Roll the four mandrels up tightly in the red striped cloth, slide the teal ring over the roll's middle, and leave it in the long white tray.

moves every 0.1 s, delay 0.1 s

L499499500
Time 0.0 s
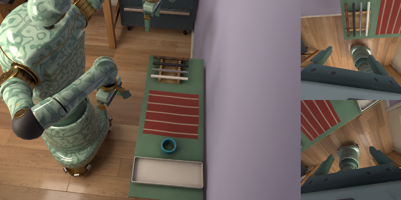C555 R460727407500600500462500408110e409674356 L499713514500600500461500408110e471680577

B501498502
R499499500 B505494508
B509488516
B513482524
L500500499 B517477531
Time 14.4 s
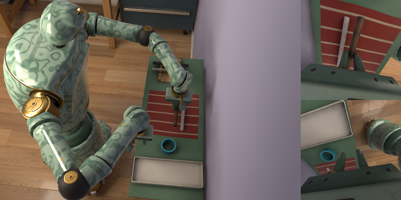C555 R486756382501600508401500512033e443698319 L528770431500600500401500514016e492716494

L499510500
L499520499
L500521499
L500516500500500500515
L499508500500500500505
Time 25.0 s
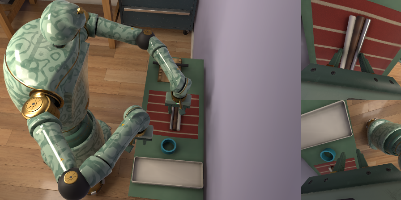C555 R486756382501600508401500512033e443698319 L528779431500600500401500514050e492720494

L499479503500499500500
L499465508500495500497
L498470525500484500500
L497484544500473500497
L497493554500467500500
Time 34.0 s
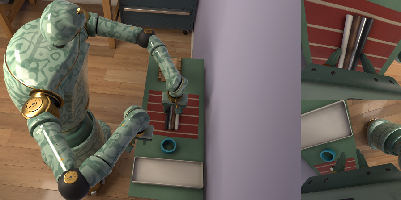C555 R486756382501600508401500512033e443698319 L524778432500600500401500513061e492720497

L499499500500500500492
hold
hold
L500500500500500500496
hold
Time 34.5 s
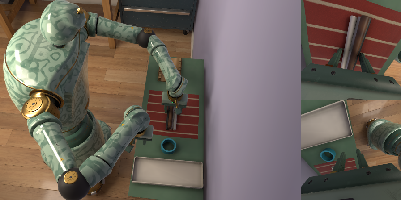C555 R486756382501600508401500512033e443698319 L524778432500600500401500513053e492720497

hold
L499499500500500500495
hold
hold
hold
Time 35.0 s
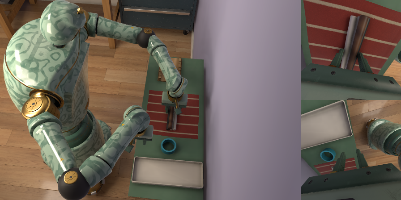C555 R486756382501600508401500512033e443698319 L524778432500600500401500513044e492720497

R501505510 L500498500500500500509
R502510520 L499494501
R503512525 L498479503
R503512524 L494467507499500500493
R503512524 L482474520498500500500
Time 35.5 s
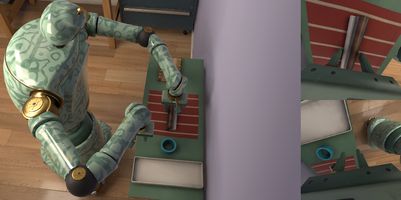C555 R488761390501600508401500512033e451700325 L523772432500600500401500514053e493716499

R503513524501501500500 L469492535497500500494
R503513524e517505516 L464502543497500501500
R502512524 L462505543497500502494
R503512523 L462505543497500502500
R503512523 L464505541497500501500
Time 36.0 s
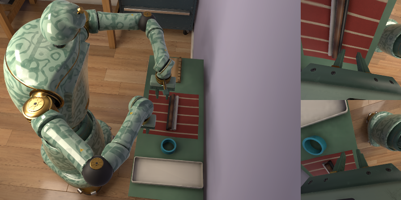C555 R490767401501600509401499513033e458703332 L509769449500600495401501513034e491716522

R502509518500501499500 L474504529498500501500
R501505511 L486502515
R500502504
L498500501
hold
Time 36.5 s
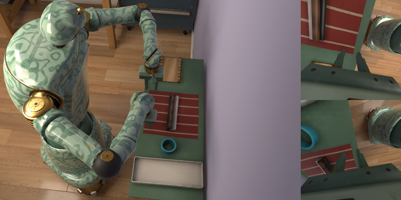C555 R491771409501600509401500514033e464706338 L498771462499600492401501513034e486717538

hold
hold
hold
R499512499500500500497 L495512500500500500496
R499523499 L491523500
R499523499 L493524500
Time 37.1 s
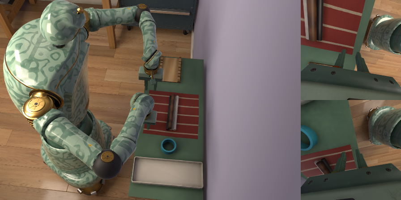C555 R491776409501600509401500514030e464709338 L496776462499600492401500513030e485721538

R499516500 L497517500
R499508500 L499508500
L499504500
R499506500
hold
R499506500500500502492 L500503500500500501491
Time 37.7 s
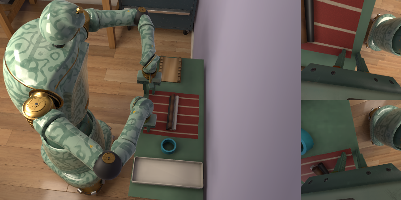C555 R491779409503600508401501514030e464710338 L496780462500600492401501513031e485723538

R501504500 L501502499
R502503499500500502491 L503501499500500501488
R503503499 L504501499
R503503499501500501493 L504501499499500501493
R505503499501500500493 L505501499
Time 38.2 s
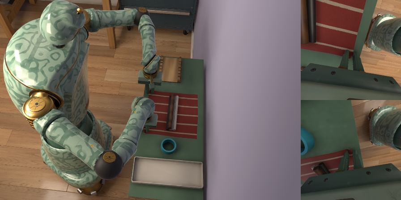C555 R492779409502600508401500514013e464710339 L497780462500600492401501513013e485723537

R504503499500500500495 L505502500500500500495
R504503499 L505502500
R504503499 L504502500
L503502500
R502503499
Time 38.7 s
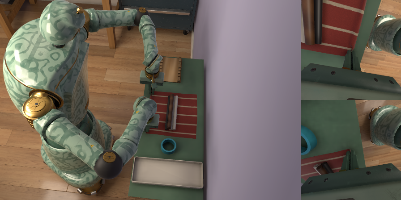C555 R494779409501600509401500514002e464710339 L499780461499600491401500513002e485723537

hold
hold
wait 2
R500500499 L501499501
R499498499 L500497501
R498498499 L498497501
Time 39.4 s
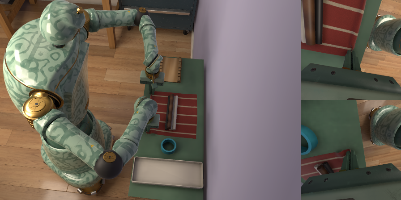C555 R494779408501600509401500514002e464710339 L499779461499600491401500513002e485723537

R496498500 L495498501
R494499500 L494499501
R493499500 L494500502
R492499500 L493499502
R491499501 L491499501
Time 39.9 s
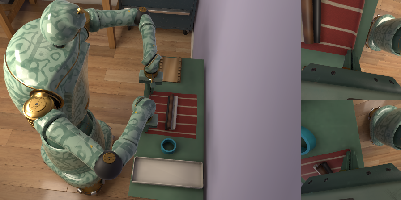C555 R492779409502600509401500514002e463710338 L497779462499600491401501513002e485722538

R490499501 L490498501
R490499501 L490498502
R490498501 L491498502
R490498501 L491499502
R490498501 L490498501
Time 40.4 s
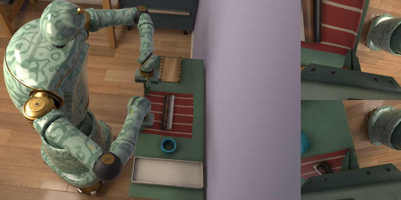C555 R487778409502600509401500514002e463710337 L492778462499600491401501513002e484722539

R490497501 L490497501
R491496501 L491497501
R492496501 L492497502
R493496500 L493496501
R495496500 L495495501
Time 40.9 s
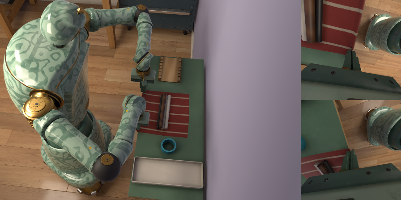C555 R483777410502600509401501514002e462709337 L488777463499600491401501513002e484721540

R496496500 L496495501
R498493500 L498493501
R505484498 L505484500
R514475497 L514474499
R522471496 L522470499
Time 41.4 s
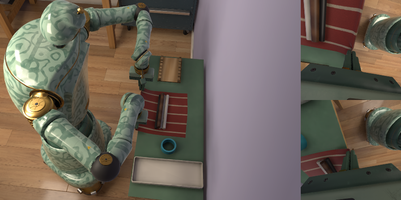C555 R482773410502600509401500514002e462707336 L487773463499600491401500513002e485718540

R527471495499500499500 L528471498500500499500
R533477494499500498500 L533477497
R537484493 L537484497500500498500
R540494492499500498500 L540493498
R540502492 L540502498500500498500
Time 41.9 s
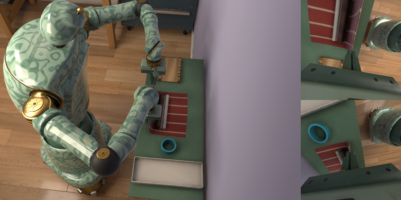C555 R497760407503600509401501514002e463699338 L502760461500600491401501513002e487710537

R536511493499500498500 L536511498501500497500
R530517494499500497500 L531517498501500497500
R523521495 L524521499501500497500
R517525495499501498500 L518524501
R510527497498500498500 L510527502500500497500
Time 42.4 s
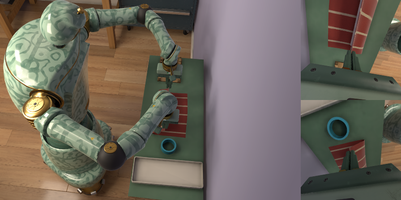C555 R515765405505599509401504513002e467702344 L520765459503599490401504514002e489715530

R504526497498500497500 L505527502
R501518497 L502518503
R500510496 L501509503
R499506497 L500505503
R498504497 L499505504
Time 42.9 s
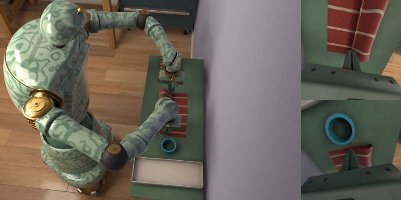C555 R518776404508599508401507513002e468708345 L523776459505599489401506514002e488721530

R498503497
hold
hold
hold
R502501497499500500514 L502501503502500499514
R504500496499500500512 L504500503502500499512
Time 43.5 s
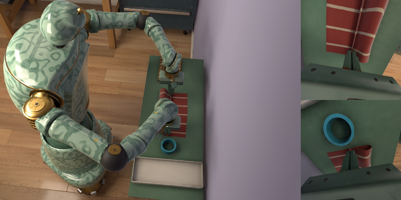C555 R518777404508599508401507513002e468709345 L523777459505599489401507514002e488722530

R505495496 L505495502
R504488499499500500506 L504488499500500500505
R507482500 L507482498
R513481500500500501505 L512481498500500501505
R521489499500500502500 L520489496501500502500
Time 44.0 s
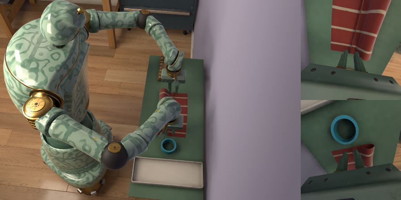C555 R521771403508599508401507513025e469705347 L527771459505599490401507514025e490718527

R527498499500500503504 L526497494501500503504
R530502499500500503500 L529502494500500503500
R529502499500500503500 L528502494500500503500
R521502499 L520502495500500502500
R512501499500500501500 L512501497500500501500
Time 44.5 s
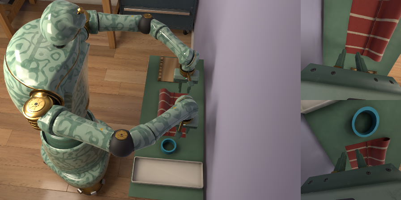C555 R534770403502600508401501513029e474705357 L539770456500600491401501514029e492718516

R506500499 L505500499
hold
hold
hold
R498511503 L500512500
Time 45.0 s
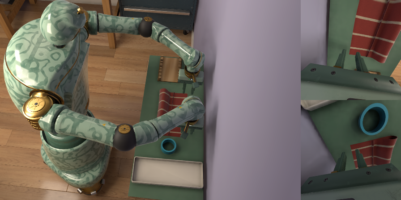C555 R538771402501600508401500513029e476706361 L543771455498600491401500514029e493717512

R497523506 L500523500
R498524505 L500524500
R499516502 L500517500
R499508500 L498508500
hold
